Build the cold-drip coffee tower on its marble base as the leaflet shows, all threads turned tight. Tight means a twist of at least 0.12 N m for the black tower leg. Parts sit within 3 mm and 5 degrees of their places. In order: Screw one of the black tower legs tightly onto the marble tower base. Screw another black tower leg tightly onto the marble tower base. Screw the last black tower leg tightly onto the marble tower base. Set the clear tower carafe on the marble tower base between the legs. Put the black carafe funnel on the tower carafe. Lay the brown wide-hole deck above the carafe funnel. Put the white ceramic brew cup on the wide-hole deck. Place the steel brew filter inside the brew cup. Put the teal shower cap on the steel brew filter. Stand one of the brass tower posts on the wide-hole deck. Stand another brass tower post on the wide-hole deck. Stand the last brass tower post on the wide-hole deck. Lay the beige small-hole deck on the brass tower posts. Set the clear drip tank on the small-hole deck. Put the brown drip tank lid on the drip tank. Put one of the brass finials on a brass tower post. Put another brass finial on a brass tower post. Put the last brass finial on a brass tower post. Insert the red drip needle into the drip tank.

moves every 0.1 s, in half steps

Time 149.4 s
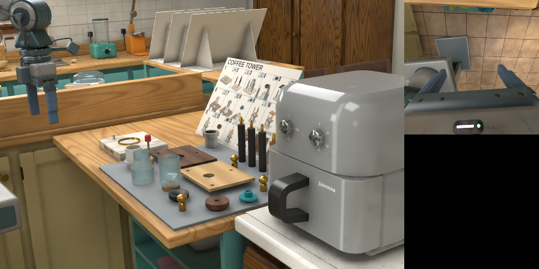C516 R408573551499600500559501419110e326494574

hold
R500494500
R500482500e500482500
R500464500e500464500
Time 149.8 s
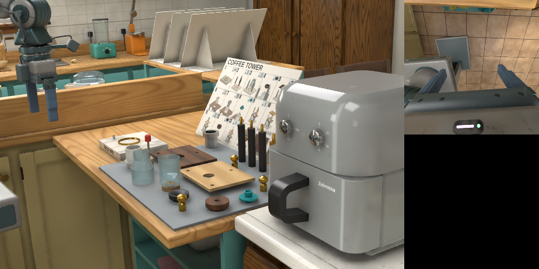C516 R408571551499600500559501419110e326494574

R500450500e500452500
R500446500e499454499
R500446500e499456499
R500454500e500456500
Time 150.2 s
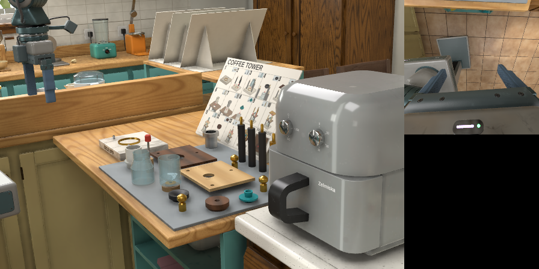C516 R408560551499600500559501419110e325484574

R500458500e501456501
R500464500e503456500
R500476500e504462501
hold
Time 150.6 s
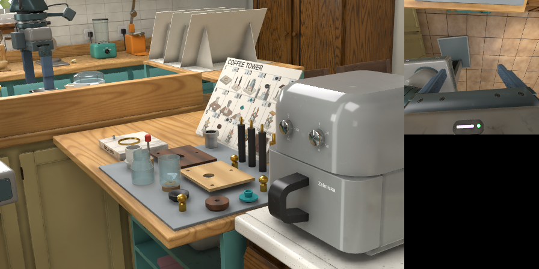C516 R408554551499600500559501419110e326476574

hold
hold
hold
hold
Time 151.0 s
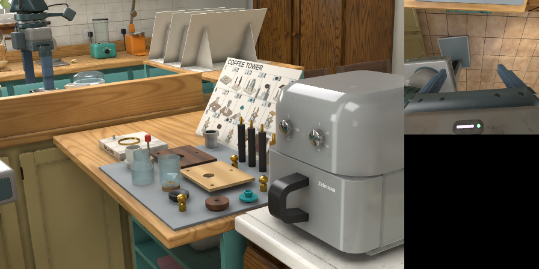C516 R408554551499600500559501419110e326475574

B501500499
B510500495
B524500489
B541499481
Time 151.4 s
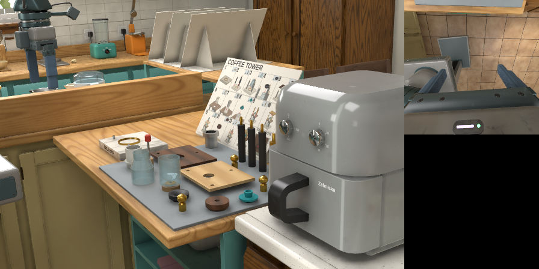C516 R412554553500600501558501418110e329475576

B553499475
B559498471
B559498472
B553499475
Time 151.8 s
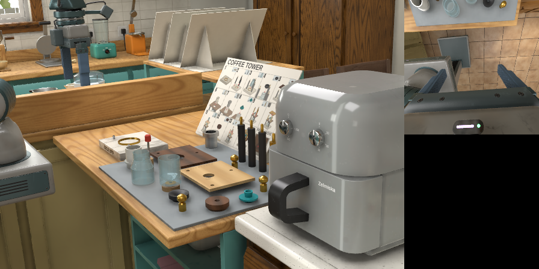C516 R430554559499600500551501414110e348475589

B542499483
B525500489
hold
hold
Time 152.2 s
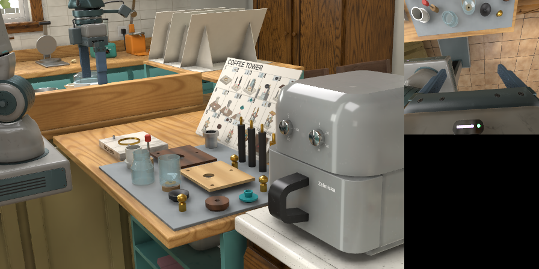C516 R437554561499600500548501413110e358475595

hold
hold
hold
hold
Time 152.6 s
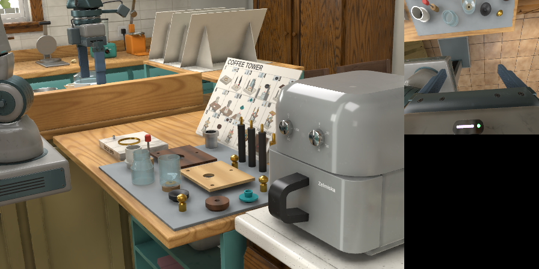C516 R437554561499600501549501413110e358475594

R506494506500498500500
R519492515500494500460
R540502530500490500460
R559518546500484500460
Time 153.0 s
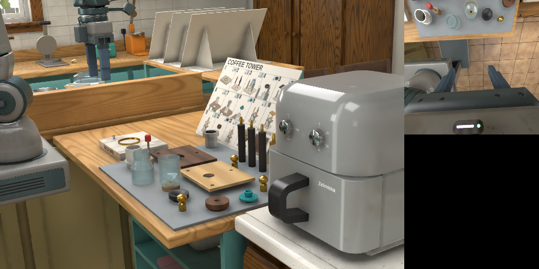C516 R442554565499600500553501415056e360475595

R580534564500478500470
R596540576500474500500
R606544583500472500500
R609544586500470500500
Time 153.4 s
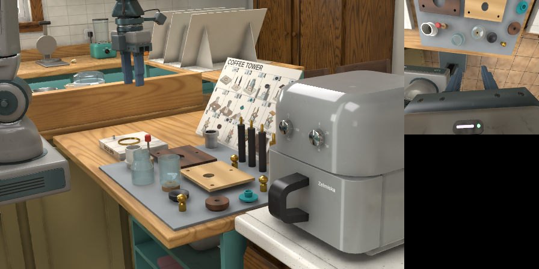C516 R461562580499600500567501426040e377474597

R608546584501470499500
R608544584500470497500
R608544584500470497500
R609544586500470497500
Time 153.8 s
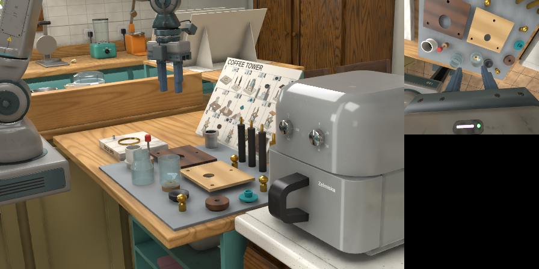C516 R482571597499600500581501442040e398478604

R608546587501470499500
R608544584501470499500
R608544584500470500500
R608544584499470499500
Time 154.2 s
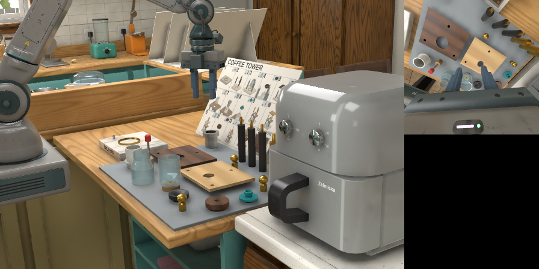C516 R503580614499600500591501460040e419488612

R608544584500470497500
R603542580501472499500
R587538568501476499500
R570534554501480499500
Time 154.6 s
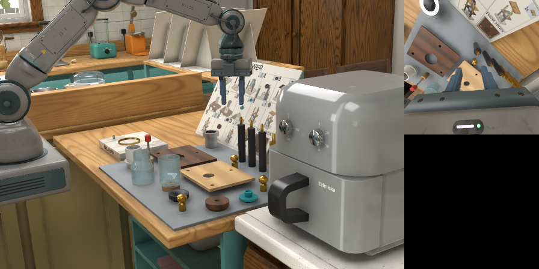C516 R522589629499600500597501477040e437504618

R544534535500488497500
R524534518500494497500
R510524507
hold
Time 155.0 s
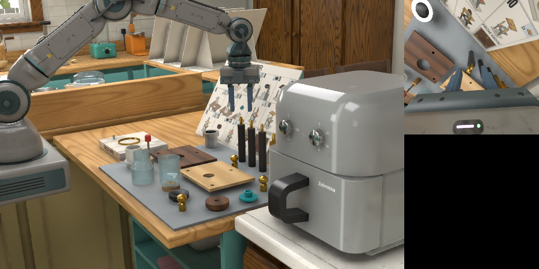C516 R527594633500600500598500481040e443511620

hold
hold
hold
R497522497
R494546494
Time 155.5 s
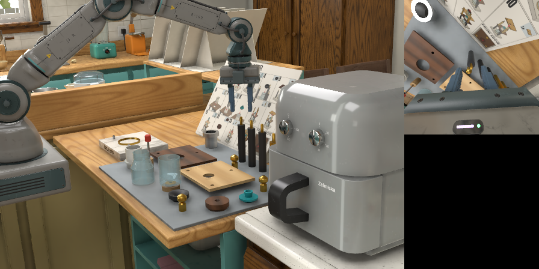C516 R527595633500600500598500481040e443511620

R496572496
R499582499
R500576500
R501558501
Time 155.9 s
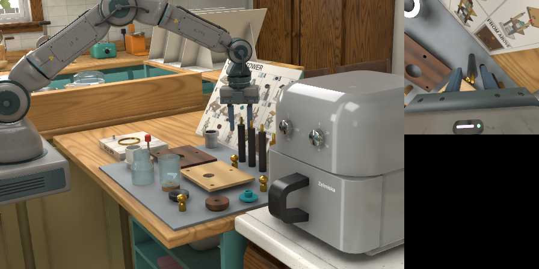C516 R526610632500600500598500481040e446516621

R500532500
hold
hold
R500498500500500500460
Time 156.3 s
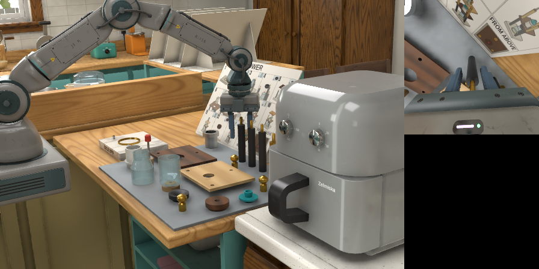C516 R526615632500600500598500481040e447517621

hold
hold
hold
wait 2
R500478500
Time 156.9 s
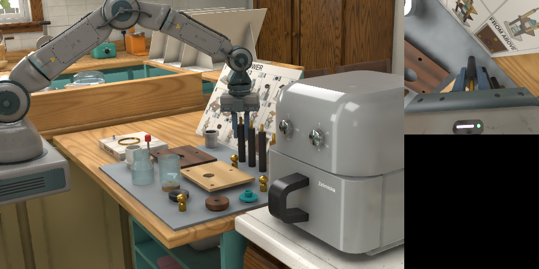C516 R526614632500600500598500481021e447517621

R500454500
R500430500
R497424500e479472502
R496424501
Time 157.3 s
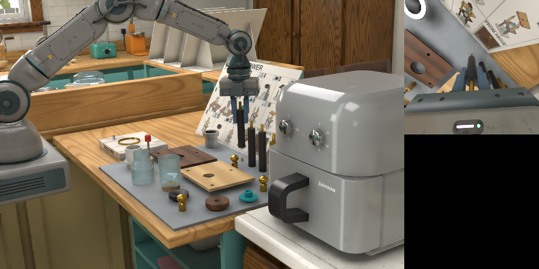C516 R526601632500600500598500481021e444513620

R489432506500498500500
R472452515500490500500
R451474528500480500500
R424490544499470501500
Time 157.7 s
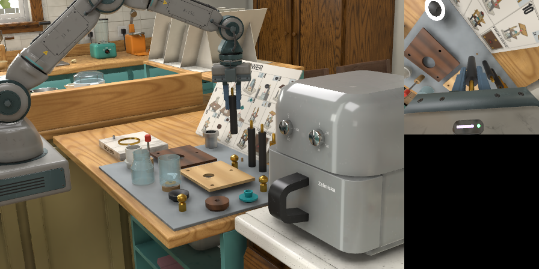C516 R520593636500600500600500490021e438506621

R403496557499464501500
R388498564500458500500
R380498567500454500500
R378498569501454501500
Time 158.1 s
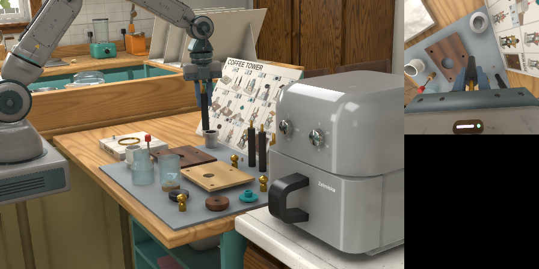C516 R497592649501600500598499520021e424494622

R378498569500454503500
R380500570499454501500
R378500571499454501500
R377500570500454500500
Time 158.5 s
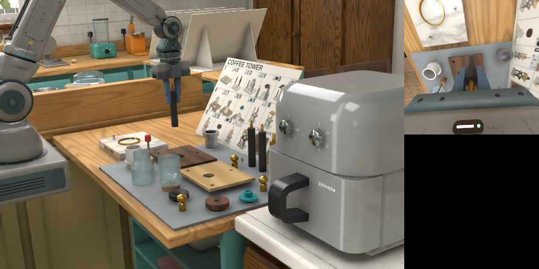C516 R472592663500600500587500550021e411486623

R378498569501454501500
R378498569501454501500
R380498570499456501500
R378500571500456500500
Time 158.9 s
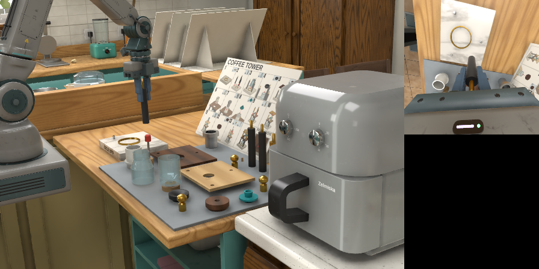C516 R448592677500600500567500574021e400482624

R380500570500456500500
R389500563500460500500
R402502555500466503500
R424510544501470501500
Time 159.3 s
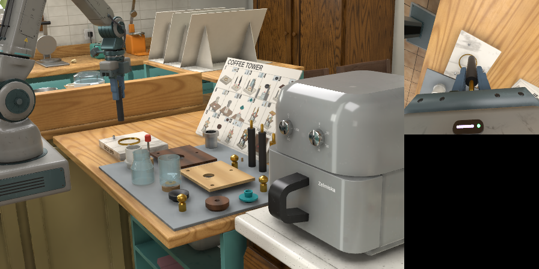C516 R426592689500600500545500589021e394481626

R448522531500476500500
R473532516500486500500e502508524
R487536507
R496526501
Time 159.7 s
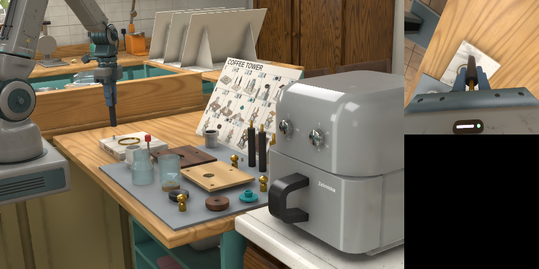C516 R421599692500600500537500593021e394482630

hold
hold
hold
R500502500
R499506496
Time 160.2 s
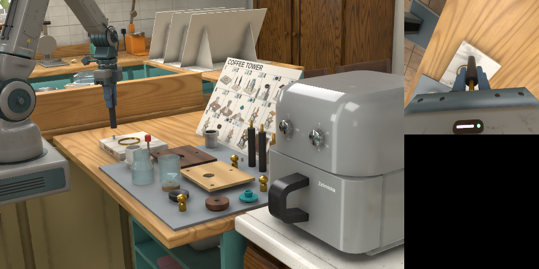C516 R421600692500600500537500593021e394482631

R500510494
R500510494
R501512499
R500512500
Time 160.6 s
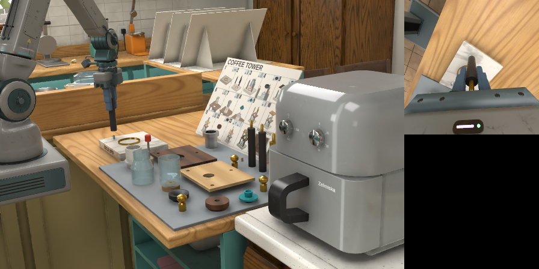C516 R421602691500600500537500593021e395483632

R500512500
R500510500
R500510500
R500512500
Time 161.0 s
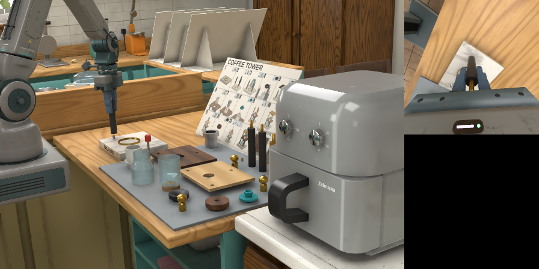C516 R421604691500600500537500593021e396484633

R500512500
R500512500
R500510500
R500500500
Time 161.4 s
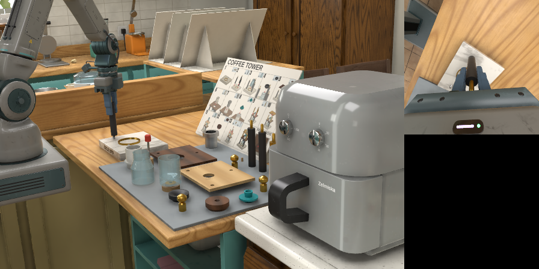C516 R421606691500600500537500593021e397484634

hold
hold
hold
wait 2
R500494500
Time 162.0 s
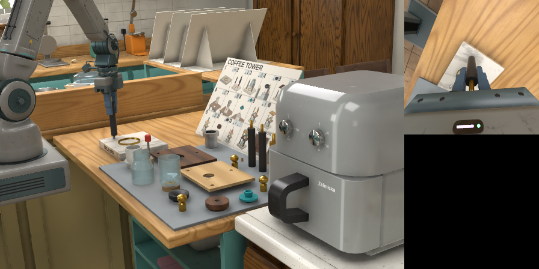C516 R421606691500600500537500593021e397484634

R500490500
R500490500
hold
hold
hold
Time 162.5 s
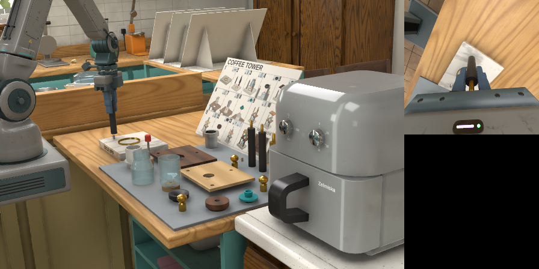C516 R421604691500600500537500593021e396484633

R500500497
R498502493
R498506493
R500510494
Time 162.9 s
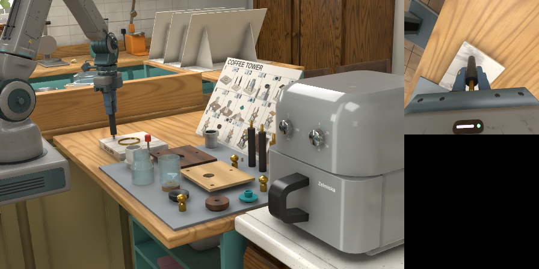C516 R421605690500600500537500593021e396484633

R500512497
R499512499
R500510500
R500510500
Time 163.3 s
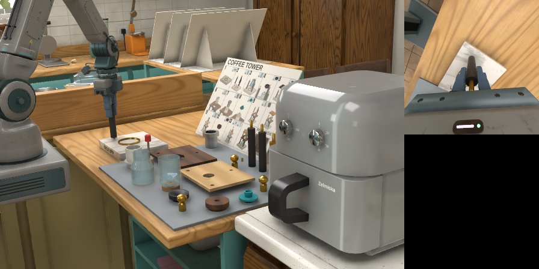C516 R421607690500600500537500593021e397484634

R500508500
R500506500
R500500500
hold
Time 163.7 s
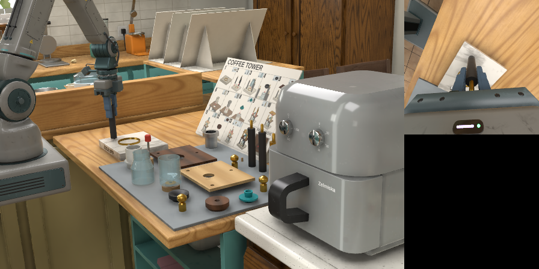C516 R421608690500600500537500593021e397485635

hold
hold
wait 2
R500500500501544501500
R500500500501590501500
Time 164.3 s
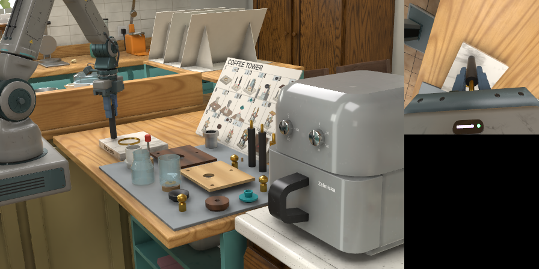C516 R421608690500600500553500584021e397485635

R500500500501614501500
R500500500501616501500
R500500500503616500500
R500500500503616500500
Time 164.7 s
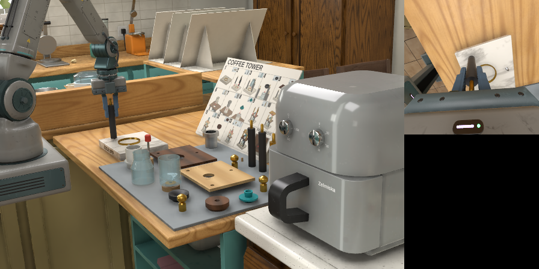C516 R421608690500600499598500520021e393484637

R500500500503616500500
R499500499503616500500
R499500499501616499500
R499500499501616499500
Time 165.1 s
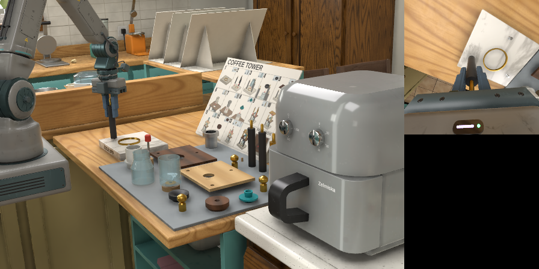C516 R421608690499600499582500443021e389484640

R499500499501618499500e471502516
R499500499501618499500
R499500499501616499500
R499500499501616499500
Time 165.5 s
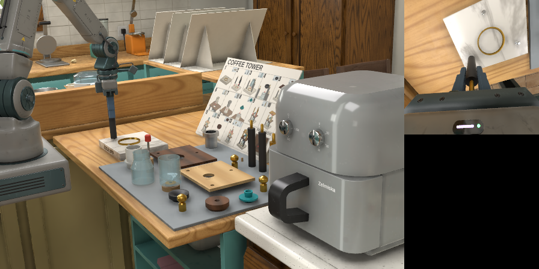C516 R421608690499600499515499401021e383485643

R499500499500616500500
R499500499500616500500
R497500500500616500500
R497500500500616500500e466508520
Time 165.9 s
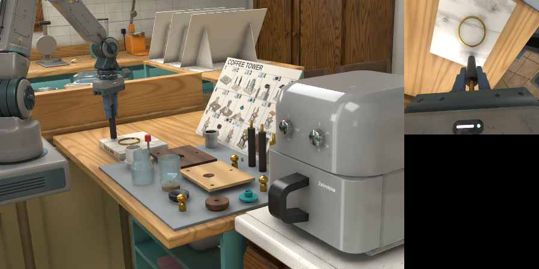C516 R421608690499600500439499421021e379486646

R497500500500616500500
R497500500500616500500
R497500500500616500500
R497500500500608500500
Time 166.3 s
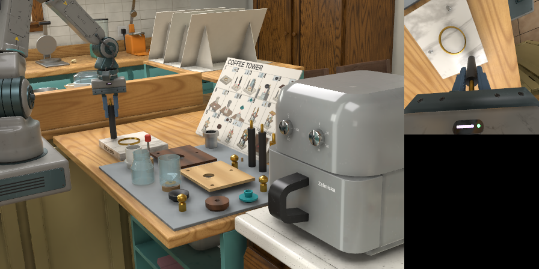C516 R421608690500600500401500489021e372488650

R497500500500572500500
hold
hold
hold
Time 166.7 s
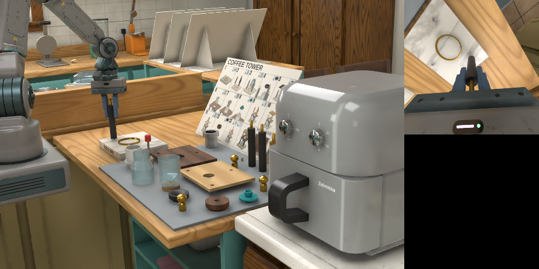C516 R421608690500600500401500512021e369489651

R497500500500496500510
R499502499500484500500
R501502499500448500500
R503500500500408500500
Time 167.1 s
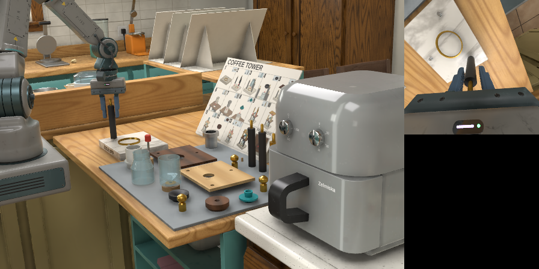C516 R421608690500600500401500489031e371488651

R501498501500386500500
R500498500500382500500
R501500499500384500500
R501500499500382500500
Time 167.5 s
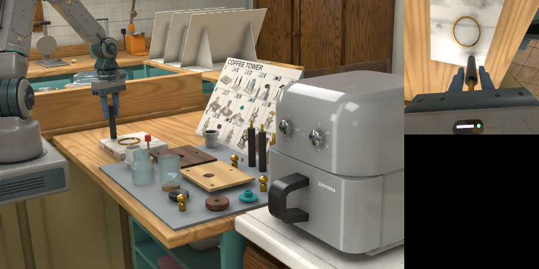C516 R421608690500600500440499420031e377486647

R500500500500382500500
R500500500500382500500
R500498500500384500500
R500498500500384500500
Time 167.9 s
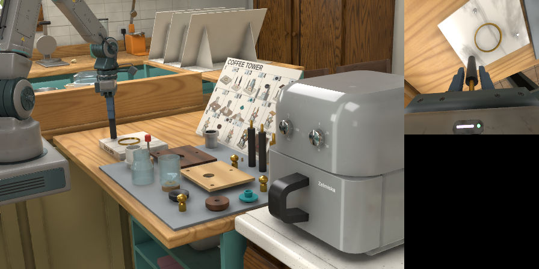C516 R421608690500600500517500402031e383485643

R500500500500382500500
R500500500500382500500e517498488
R501500499500382500500
R499500499500384500500
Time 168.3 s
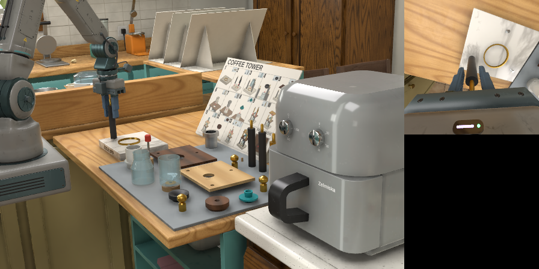C516 R421608690500600500584500446031e387485640

R500500500500384500500
R500500500500382500500
R500498500500382500500
R500498500500382500500
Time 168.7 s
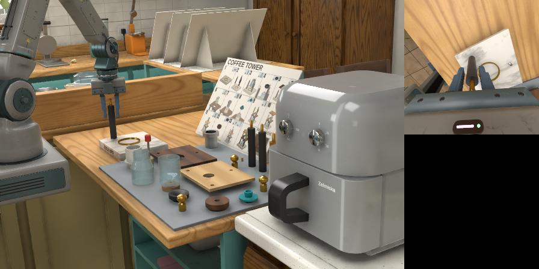C516 R420608690499600500597501524031e392484638

R501500499501382499500
R501502499500382500500
R500500500499384499500
R500500500499384499500
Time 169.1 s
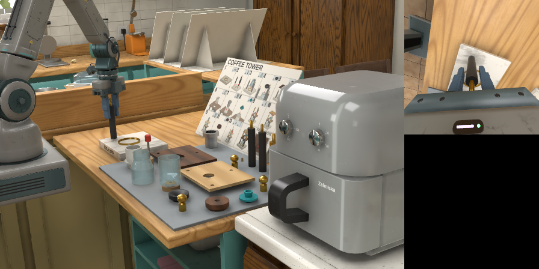C516 R421608690500600500549500587031e397485635

R500500500500382500500
R501500499500382500500
R500500500500382500500
R499500499500390500469
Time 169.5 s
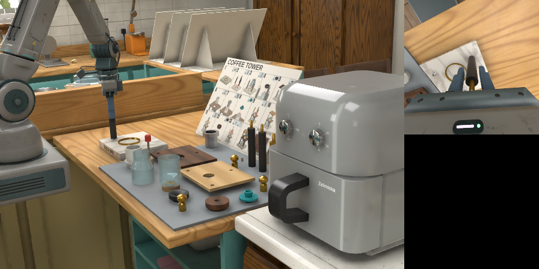C516 R420608690499600500469500595031e402485632

R500500500500424500500
R500500500500472500500
R500500500500536500500
R500500500500586500500e473494513
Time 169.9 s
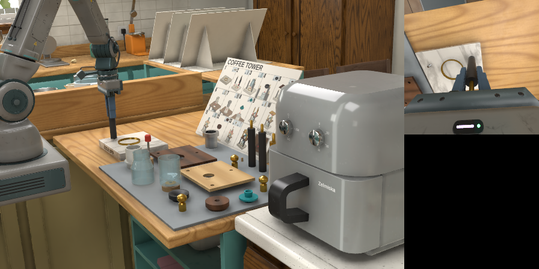C516 R420608690499600500464500593021e404486631

R500500500500614500500
R500500500500620500500
R501500499501620501500
R501500499501620501500
